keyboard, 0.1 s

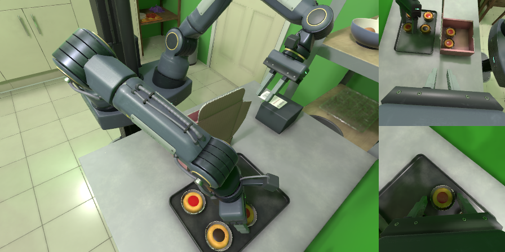R 169 498 187, 46 88 -5, -10 0 -100, 75. L 255 356 484, -43 84 -32, -59 0 80, 24. Base. Camera 524, 5 72 69, 100 -7 0

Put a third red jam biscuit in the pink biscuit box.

R> x17
